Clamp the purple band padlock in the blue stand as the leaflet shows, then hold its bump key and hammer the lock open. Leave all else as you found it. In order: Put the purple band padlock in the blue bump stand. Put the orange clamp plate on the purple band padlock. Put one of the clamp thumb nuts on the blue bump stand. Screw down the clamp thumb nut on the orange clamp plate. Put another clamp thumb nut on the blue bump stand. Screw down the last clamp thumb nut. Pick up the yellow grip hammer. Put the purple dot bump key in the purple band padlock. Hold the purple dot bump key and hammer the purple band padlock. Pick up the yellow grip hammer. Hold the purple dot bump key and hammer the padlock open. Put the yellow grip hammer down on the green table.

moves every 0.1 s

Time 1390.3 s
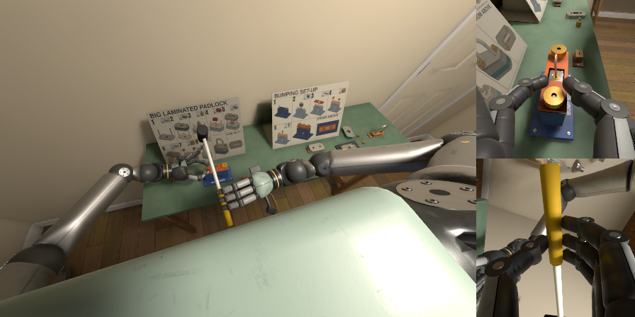C558 R491616287407508464507408462011t500484645i523514646m500513647r477513646e627574300 L465658336589536528529503404015t500518645i523400632m500484647r477397629e385609245 E484558

R507571505477499493500 L500500500
R513589511470499490500
R516597513468498489500e467545508
R516545507486499495500e487516504
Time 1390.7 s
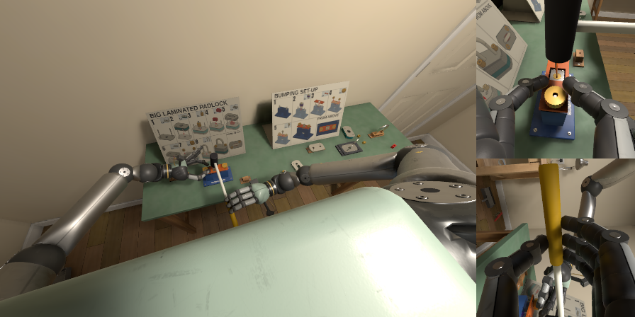C558 R495652291409504459495400502012t500484645i523512646m500514647r477517647e616590302 L465658336589536528529503404015t500518645i523400632m500484647r477397629e385609244 E484558

R518467498511501503500i500493497r500482493e523470494
R520416493527502507500i500496499m500486494r500478492
R509436492522502506500i500490496r500487495
R486502496503500501500i500488495r500490496
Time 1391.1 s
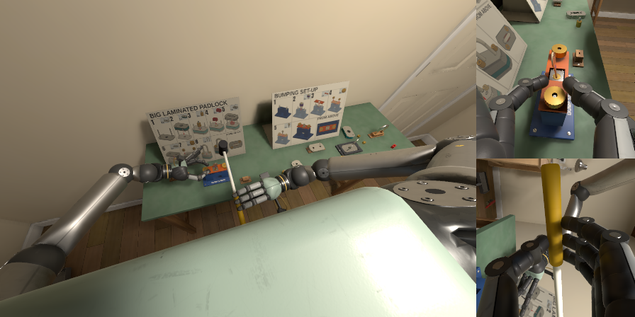C558 R502631290407507463501402478011t500484645i523514646m500514647r477513647e628574298 L465658335589536528529503404015t500518645i523400632m500484647r477397629e385609244 E484558

R474544501489499497500
R482530503
R495508501
hold
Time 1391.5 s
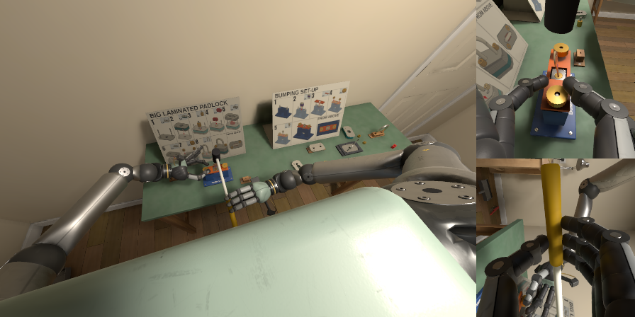C558 R495643290408506461499401488011t500484645i523514646m500514647r477513646e621585301 L466658335589536528529503404016t500518645i523400632m500484647r477397629e385609243 E484558

R502499496
hold
R501499500500500500500
R513499505498499501500
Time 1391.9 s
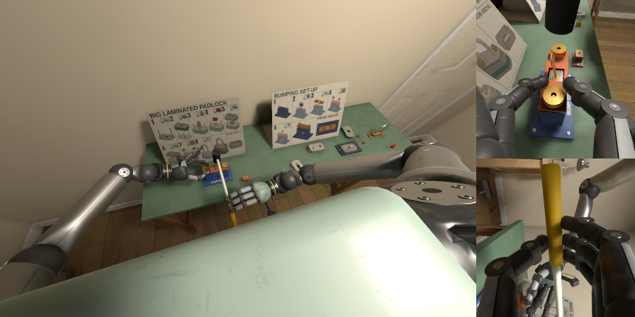C558 R495643290408506461498401488011t500484645i523514646m500514647r477513646e620585302 L465658336589536529529503404016t500518645i523400632m500484647r477397629e385609244 E484558

R528498509495497503500
R535497510493496504500
R535497509493496504500
R522497506496497503500
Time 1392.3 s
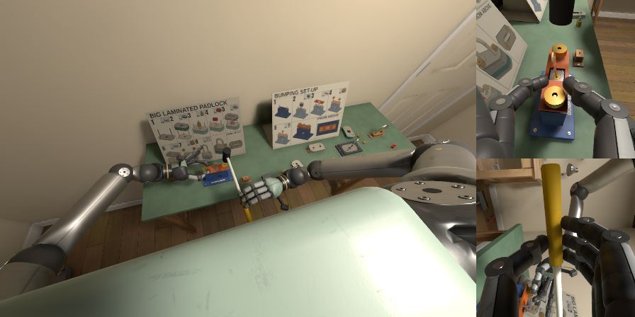C558 R509642294410498457503400498011t500484645i523514646m500514647r477513646e624581300 L465658335589536528529503404016t500518645i523400632m500484647r477397629e385609244 E484558

R507498502
R500499499
hold
hold
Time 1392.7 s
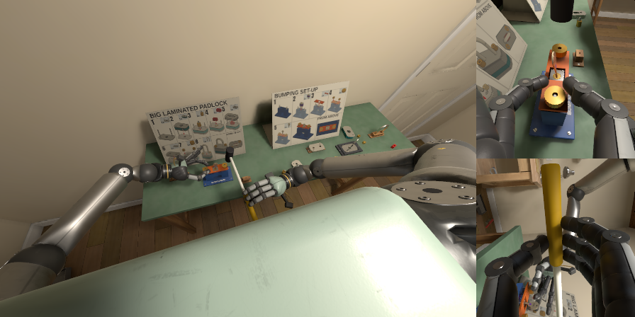C558 R511642295410496456504400500011t500484645i523514646m500514647r477513646e624580299 L465658335589536528529503404016t500518645i523400632m500484647r477397629e385609244 E484558

hold
L504499499500499502500
L508498500499499504500
L511497501499498505500
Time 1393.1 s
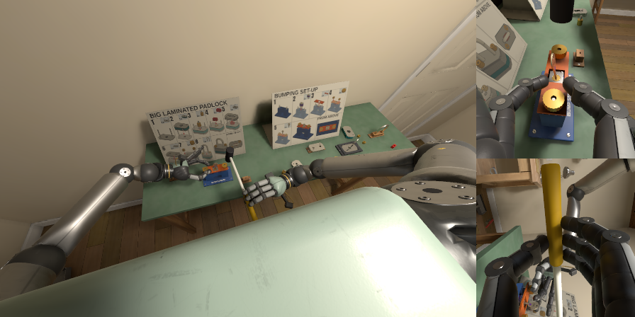C558 R511642295410496456504400500011t500484645i523514646m500514647r477513646e624580300 L467658336588539529530503405016t500518645i523400632m500484647r477397629e385609244 E484558

L512497502499498506500
L511498501499498505500
L511498501500498504500
L511498501500499503500
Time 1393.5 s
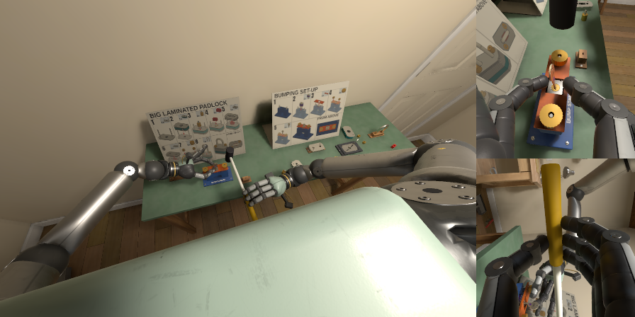C558 R511642295410496456504400500011t500484645i523514646m500514647r477513646e624580299 L472657337584545531533505406016t500518645i523400632m500484647r477397629e386610245 E484558

L510499501
Rt500522489i500489496m500485493r500488495 L506499500
hold
hold
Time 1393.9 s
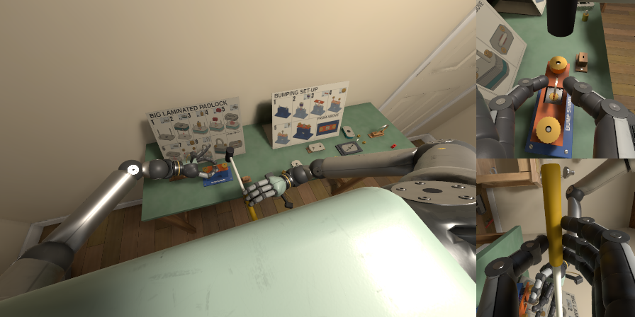C558 R511642295410496456504400500011t500484645i523514646m500513647r477513646e624580299 L475657337583547531533505406016t500518645i523400632m500484647r477397629e387611246 E484558

hold
L500499499
Lm500501500
Lt500497499i500498498m500506498r500502502
L499499499499500503500t500499500i500497497m500501500r500500501
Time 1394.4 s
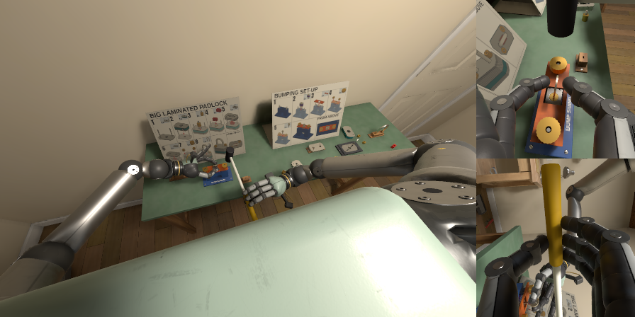C558 R511642295410496456504400500011t500484645i523514646m500513647r477513646e624580299 L475657337583547531533505406012t500517644i523401632m500487646r477398630e388611246 E484558

L497498499498500509500t500499500i500497497m500502499
L497497499498500509500t500496499i500498498m500506498r500502501
L498498498499500505500t500501500i500496497m500500501r500500499
Lt500500501i500497498m500497501r500497498
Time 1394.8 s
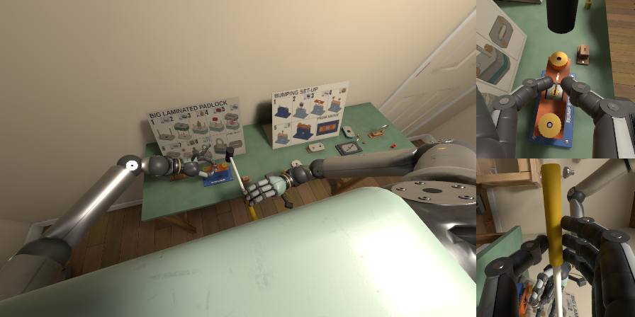C558 R511642295410496456504400500011t500484645i523514646m500513647r477513646e624580299 L474657337577556530532506405009t500516644i523400632m500489646r477401633e386609248 E484558

Lt500501501i500496496r500498498
L500499499r500496497
Lt500497500m500504500
Lt500495500r500499499
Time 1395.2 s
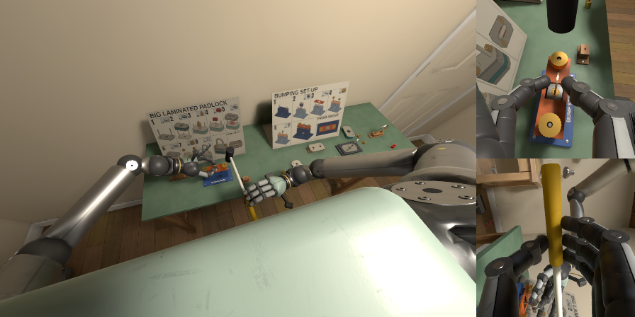C558 R511642295410496456504400500011t500484645i523514646m500513647r477513646e624580299 L474657337577556530532506405010t500515645i523401632m500488646r477398630e387609248 E484558

Lt500495500
Lt500495500m500505500
Lt500495500
Lt500495500m500505500
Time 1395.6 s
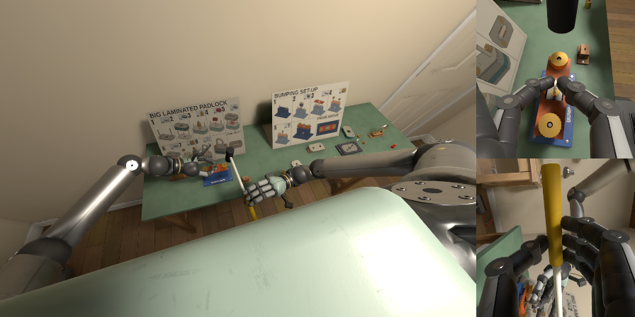C558 R511642295410496456504400500011t500484645i523514646m500513647r477513646e624580299 L474657337577556530532506405000t500510645i523401633m500492647r477400631e386609248 E484558

Lt500496498m500506497
Lt500489494i500499499m500518490r500501500
Lt500481489i500502502m500529482r500503503
Ri500490497 Lt500479488i500505504m500531480r500506504
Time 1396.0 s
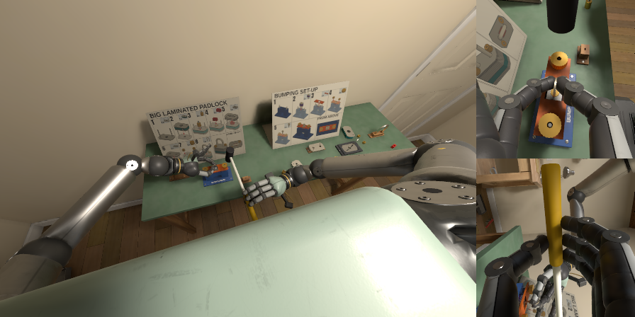C558 R511642295410496456504400500011t500484645i523514646m500513647r477513646e624580299 L474657337577556530532506405000t500508644i523404635m500494646r477403634e387609248 E484558

Li500505504r500505504
Li500505504r500506504
Li500504503r500507504
Li500503502
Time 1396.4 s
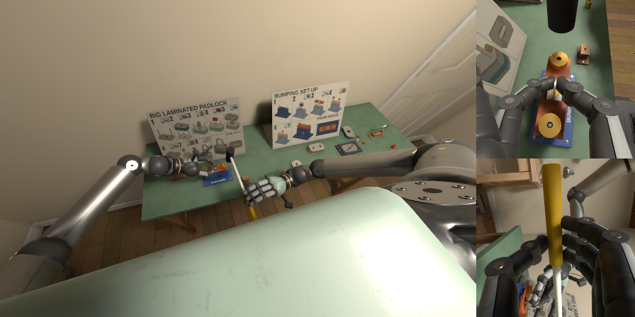C558 R511642295410496456504400500011t500484645i523514646m500513647r477513646e624580299 L474657337578556530532506405000t500508644i523409639m500494645r477412640e387609248 E484558

L500500499i500502502r500506504
L500501499r500507504
hold
Lr500503501
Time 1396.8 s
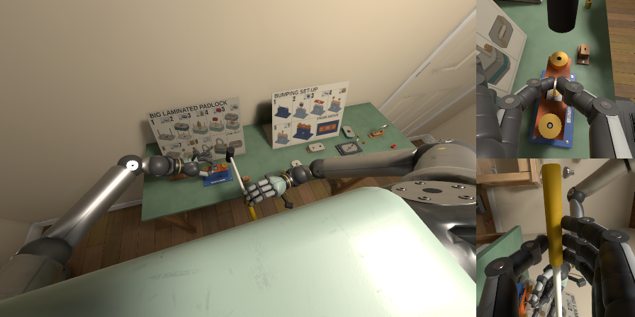C558 R511642295410496456504400500011t500484645i523514646m500513647r477513646e624580300 L474657337578556530532506405000t500508644i523412641m500494645r477419644e387609248 E484558

Lr500502501
R499499499 Lr500502501
hold
L499501498
L499502498
hold
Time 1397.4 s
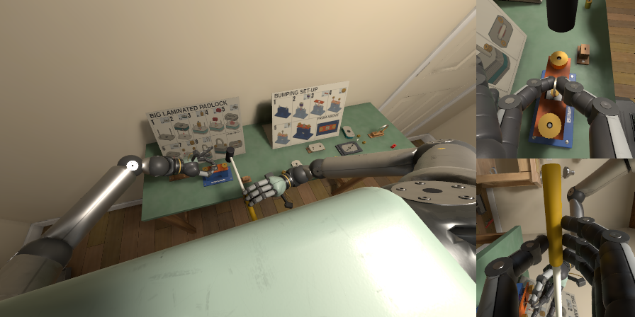C558 R511642295410496456504400500011t500484645i523514646m500513647r477513646e624581300 L474657337578555530532506405000t500507644i523412641m500494645r477421645e387609248 E484558

hold
L499502499
L499503499
hold
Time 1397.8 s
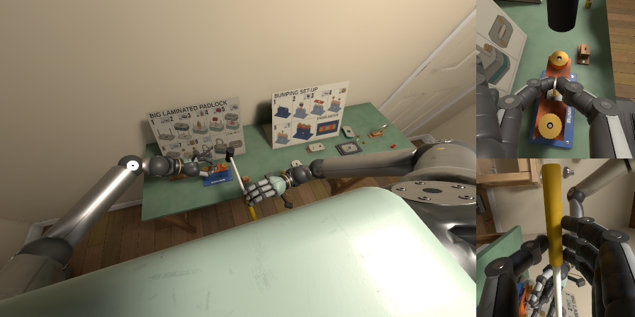C558 R511642295410496456504400500011t500484645i523514646m500513647r477513646e624581300 L474658338578555530532506405000t500507644i523412641m500494645r477421645e387609249 E484558

hold
L499503498
L499504498
hold
hold
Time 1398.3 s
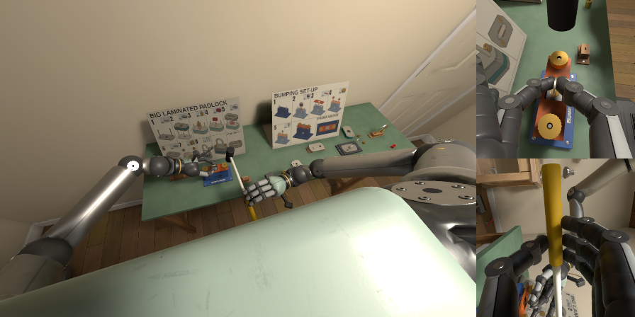C558 R511642295410496456504400500011t500484645i523514646m500513647r477513646e624581300 L474658338578555530532506406000t500507644i523412641m500494645r477421645e387609249 E484558

hold
L498504498
L498505498
hold
L499505498
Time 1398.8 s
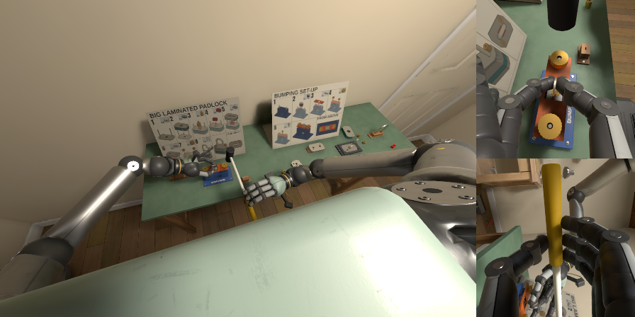C558 R511642295410496456504400500011t500484645i523514646m500513647r477513646e623581300 L474658338578555530532506406000t500507644i523412641m500494645r477421645e387609249 E484558

hold
hold
L498503498
L498504498
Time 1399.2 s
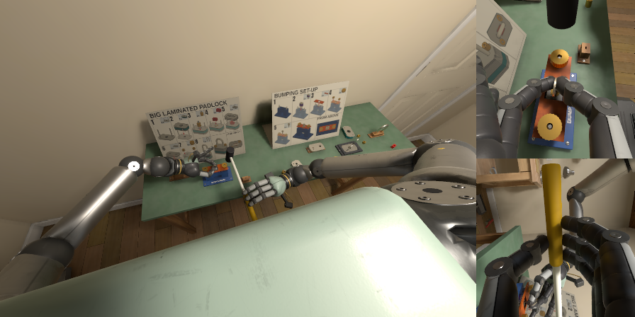C558 R511642295410496456504400500011t500484645i523514646m500513647r477513646e624581300 L474659338578555530532506405000t500507644i523412641m500494645r477421645e387609248 E484558

hold
hold
hold
L498503498
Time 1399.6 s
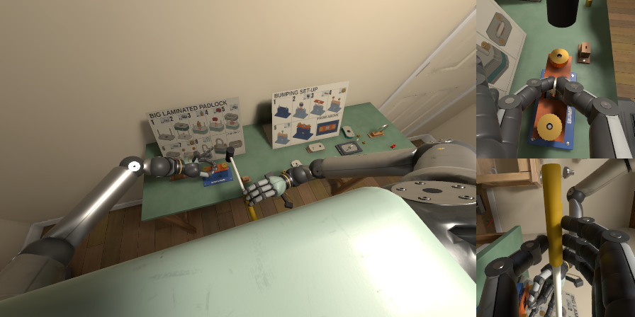C558 R511642295410496456504400500011t500484645i523514646m500513647r477513646e623581300 L474659338578555530532506405000t500507644i523412641m500494645r477421645e387610248 E484558

L498504498
hold
hold
hold
L497505498
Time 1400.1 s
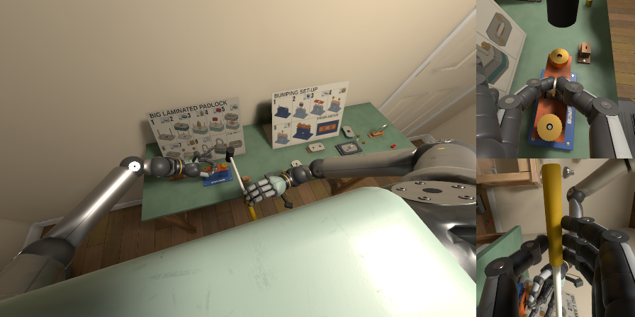C558 R511642295410496456504400500011t500484645i523514646m500513647r477513646e623581300 L474659338578555530532506405000t500507644i523412641m500494645r477421645e387610249 E484558

hold
hold
Rt500521490m500484493
L497506498
hold
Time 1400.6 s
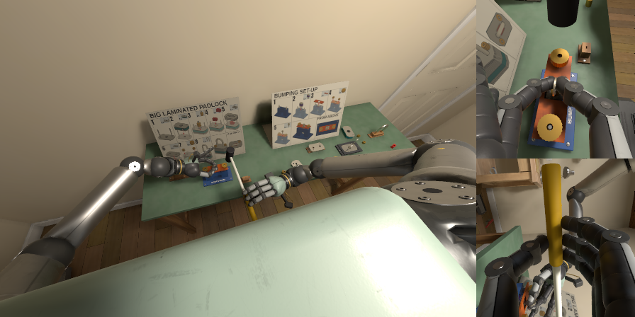C558 R511642295410496456504400500011t500484645i523514646m500513647r477513646e623581300 L474660338578555530532506405000t500507644i523412641m500494645r477421645e387610249 E484558

hold
hold
L497502497
L497499497
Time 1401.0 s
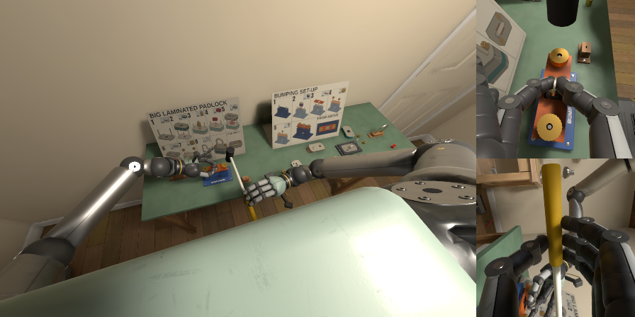C558 R511642295410496456504400500011t500484645i523514646m500513647r477513646e623581300 L474660338578555530532506405000t500507644i523412641m500494646r477421645e387610249 E484558

hold
hold
hold
L499500498
L500500499
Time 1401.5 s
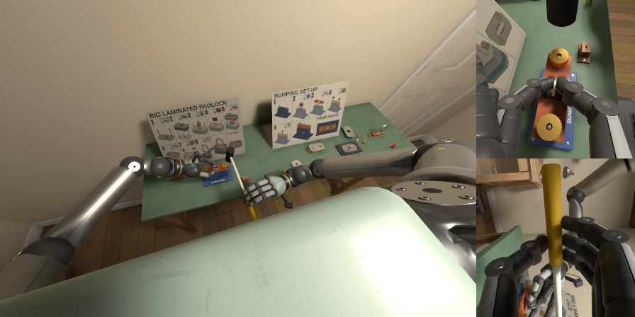C558 R511642295410496456504400500011t500484645i523514646m500513647r477513646e624580299 L474659338578556530532506406000t500507644i523412641m500494646r477421645e387610248 E484558

hold
hold
L499501499
L499502499
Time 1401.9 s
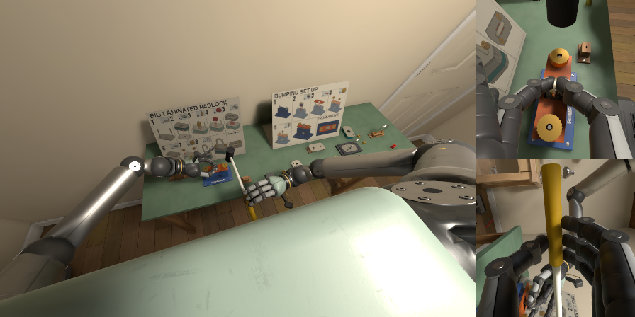C558 R511642295410496456504400500011t500484645i523514646m500513647r477513646e624580300 L474660338578556530532506405000t500507644i523412641m500494645r477421645e388610249 E484558

hold
hold
L499503499
L499504499
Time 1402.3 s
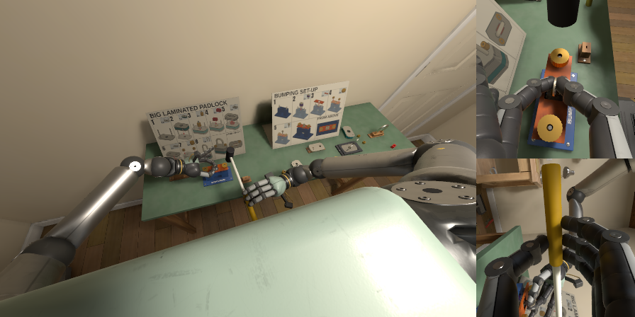C558 R511642295410496456504400500011t500484645i523514646m500513647r477513646e624581300 L474660338578555530532506405000t500507644i523412641m500494645r477421645e388610249 E484558

hold
hold
hold
L499504498
hold
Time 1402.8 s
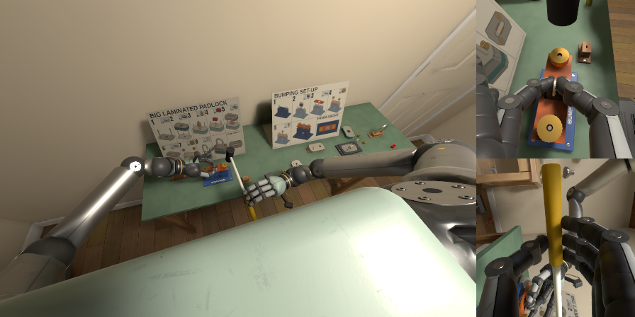C558 R511642295410496456504400500011t500484645i523514646m500513647r477513646e624581300 L474660338578555530532506405000t500507644i523412641m500494645r477421645e388610249 E484558

hold
hold
L499504499
L499505498
hold
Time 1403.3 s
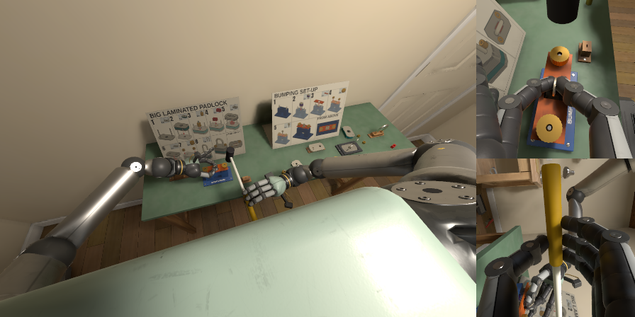C558 R511642295410496456504400500011t500484645i523514646m500513647r477513646e624581300 L474661338578555530532506405000t500507644i523412641m500494645r477421645e388610249 E484558

hold
hold
L499501498
L499500499
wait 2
Lt500490495i500499500m500517491
Lt500500499m500501500
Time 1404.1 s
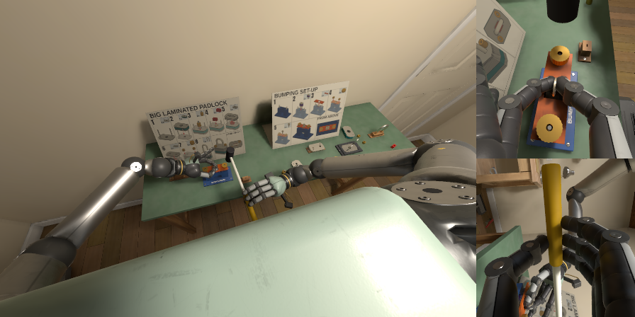C558 R511642295410496456504400500011t500484645i523514646m500513647r477513646e624581300 L474661338578556530532506405000t500507644i523412641m500494646r477421645e388610249 E484558

Lt500501500m500499500
L499500498i500500501
Lt500501500i500502501m500500499
Lt500502500i500501500m500500499
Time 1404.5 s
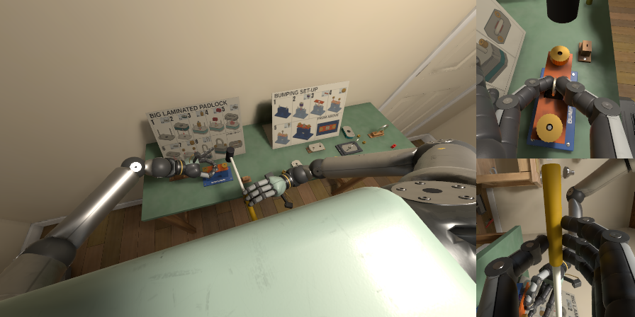C558 R511642295410496456504400500011t500484645i523514646m500513647r477513646e624580300 L474661338578556530532506406000t500509644i523412641m500492646r477421645e388610248 E484558

Lt500506500i500499499m500496499r500498499
Lt500508501i500494496m500494500r500488493
Lt500510502i500488492r500484490
Lt500510502i500483487m500497501r500484489
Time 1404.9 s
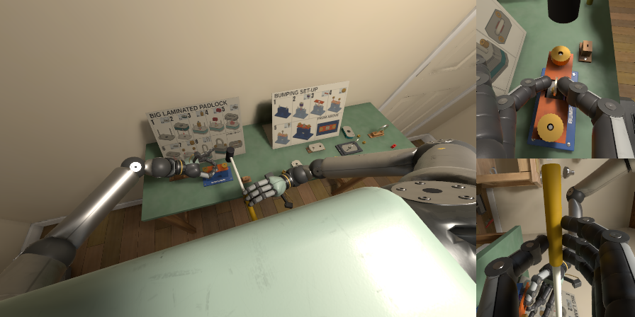C558 R511642295410496456504400500011t500484645i523514646m500513647r477513646e624580299 L474661338578556530532506406007t500512643i523413641m500487646r477411640e388610248 E484558

Lt500510503i500486489r500488491
Lt500510503r500492494
Lt500510503i500494495r500495496
Lt500510503i500494495r500497498
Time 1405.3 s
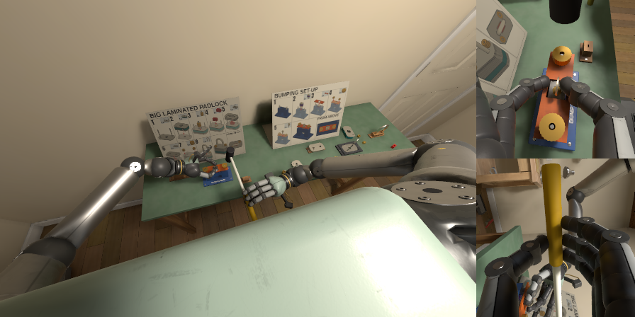C558 R511642295410496456504400500011t500484645i523514646m500513647r477513646e624580299 L474661338578555530533506406010t500514643i523403634m500486646r477399630e388610248 E484558

Lt500510503i500494495
L501502496499501500500t500510503
Lt500511504
hold
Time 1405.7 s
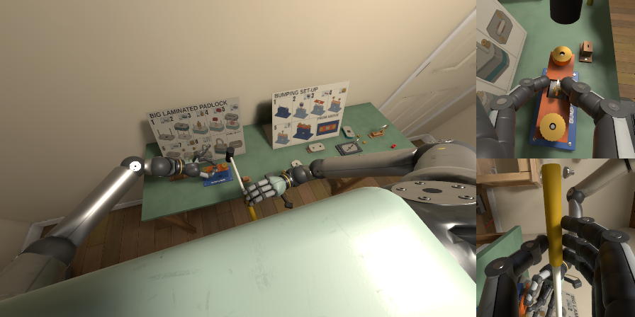C558 R511642295410496456504400500011t500484645i523514646m500513647r477513646e624580299 L474660338578555530532506406011t500515644i523398630m500486646r477397629e388610249 E484558

L500502496501501497500t500511504
L499503495502501491500t500511504
L498503494503500486500e501505491
L497504496504500486500
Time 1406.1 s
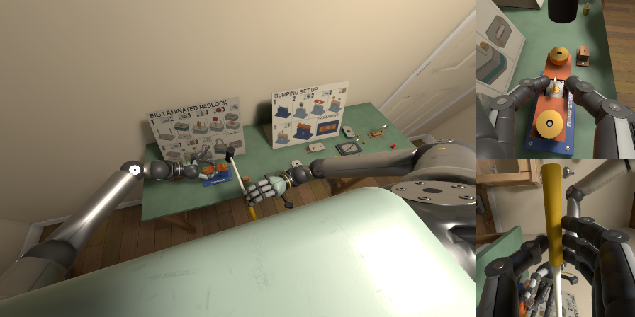C558 R511642295410496456504400500011t500484645i523514646m500513647r477513646e624580300 L474661337584545531532504405019t500523647i523397629m500486646r477397629e388611246 E484558

L498500499504500489500t500501500
Lt500493498
L500499500t500491497
hold
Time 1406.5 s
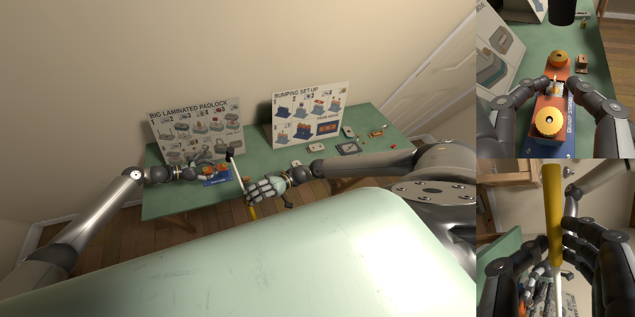C558 R511642295410496456504400500011t500484645i523514646m500513647r477513646e624580300 L473661337588536532533504406017t500521646i523397629m500486646r477397629e389612245 E484558

Lt500495498
Lt500496499
hold
Lt500497499
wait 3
Rt500521491m500483492 L497499499
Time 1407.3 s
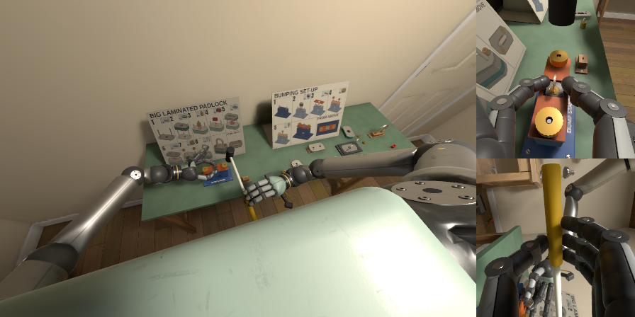C558 R511642295410496456504400500011t500484645i523514646m500513647r477513646e624581300 L473661337588536532533504406013t500516645i523397629m500486646r477397629e389612245 E484558

L495499499
L496499499
L498499499
hold
Lt500497499
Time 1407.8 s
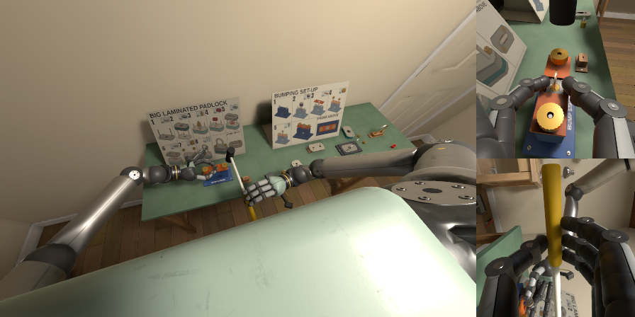C558 R511642295410496456504400500011t500483645i523514646m500513647r477512646e624581300 L472661337588536532533504406013t500517645i523397629m500486646r477397629e388612245 E484558

hold
L499499499500500499500
Lt500496499
L500499499
Lt500499500
Lt500502501
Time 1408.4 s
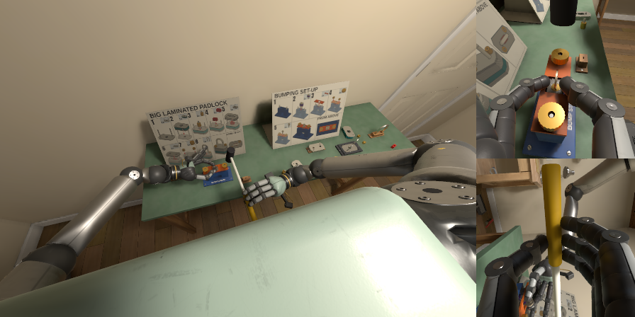C558 R511642295410496456504400500011t500483645i523514646m500513647r477512646e624580300 L472661337588535532533503406010t500514644i523397629m500486646r477397629e389612244 E484558

hold
Lt500500501m500501500
Lt500495500m500504500
hold
Lt500495500m500504500
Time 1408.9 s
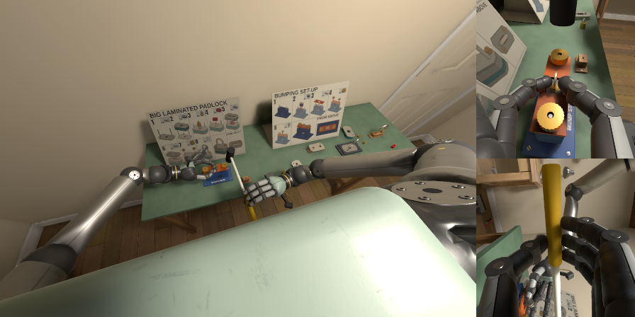C558 R511642295410496456504400500011t500483645i523514646m500513647r477512646e624580300 L472661337588535532533503406004t500511645i523397629m500489646r477397629e389612244 E484558

Lt500495500m500504500
Lt500495500m500504500
Lm500505500
Lt500499499m500501499
Lt500491495i500502501m500514493r500502501
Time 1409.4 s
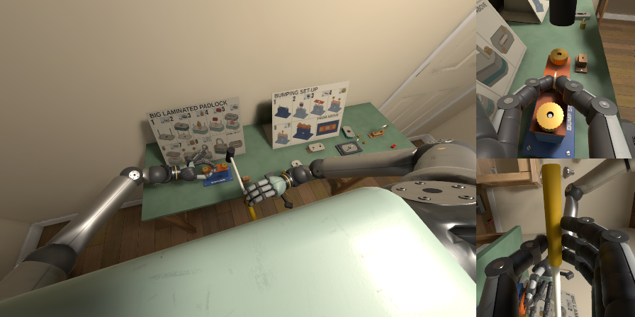C558 R511642295410496456504400500011t500483645i523514646m500513647r477512646e624580300 L472661337588535532533503406000t500508646i523397629m500491647r477397629e388612244 E484558

Lt500483490i500504504m500525485r500505504
Lt500478487i500506505m500532479r500506505
Li500506505m500531480r500506505
Li500506505r500506505
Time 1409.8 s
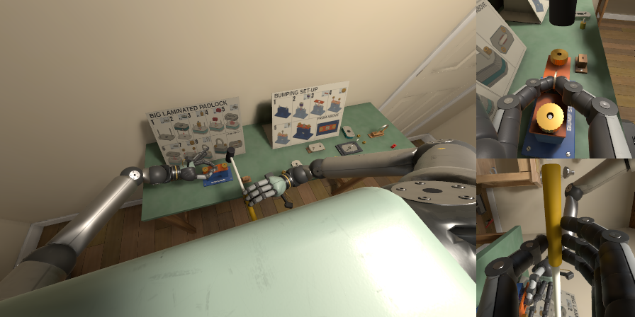C558 R511642295410496456504400500011t500483645i523514646m500513647r477512646e624580299 L472661337588535532533503406000t500507644i523403634m500493646r477403634e388612244 E484558

Li500506505m500530481r500507505
Li500507505r500507504
R500495499 Li500505503r500507504
R500489499 Li500503502r500507504
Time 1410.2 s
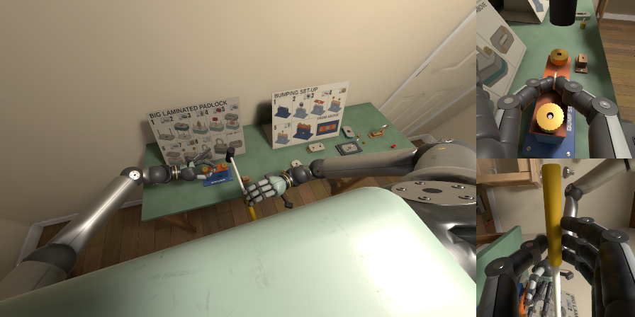C558 R511641295410496456504400500011t500483645i523514646m500513647r477512646e624580299 L472661337588535532533503406000t500506644i523411640m500493646r477412640e389612244 E484558

R499488499t500522490m500485493r500490497 Li500503502r500507504
R499493498 Li500504502r500507504
Li500502501
Li500502501r500504501
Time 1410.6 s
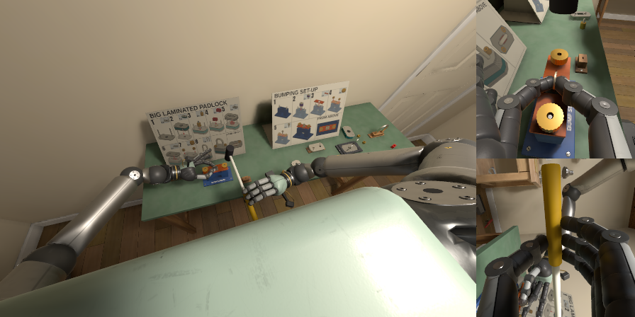C558 R511638295410496456504400500011t500483645i523514646m500513647r477512646e625578299 L472661337588535532533503406000t500506644i523415642m500493646r477420644e389612244 E484558

R500499499 Li500503501
R505499500
R513499502 Li500503501
R522499505 Li500504502r500500501
